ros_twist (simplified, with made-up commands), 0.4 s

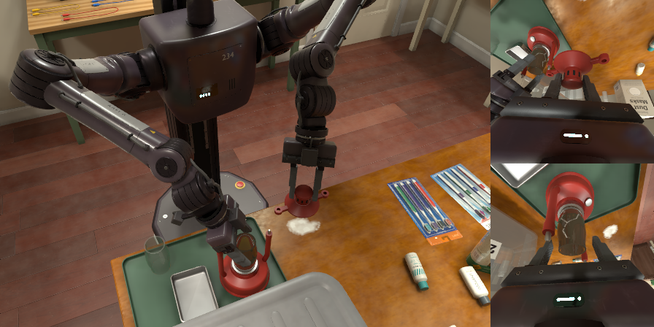R 559 -145 142, 26 42 -87, -85 52 0, 78. L 558 4 236, 40 -30 -87, 60 80 0, 40. Base. Camera 978 -385 915, -60 34 -72, 49 87 1

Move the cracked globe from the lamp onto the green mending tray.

right_twist: {linear: {x: 0.000, y: 0.001, z: -0.034}, angular: {x: 0.00, y: 0.00, z: 0.00}}
right_gripper: {position: 0.078}
left_twist: {linear: {x: 0.000, y: 0.000, z: 0.000}, angular: {x: 0.00, y: 0.00, z: 0.00}}
left_gripper: {position: 0.027}
cmd_vel: {linear: {x: 0.000, y: 0.000}, angular: {z: 0.000}}
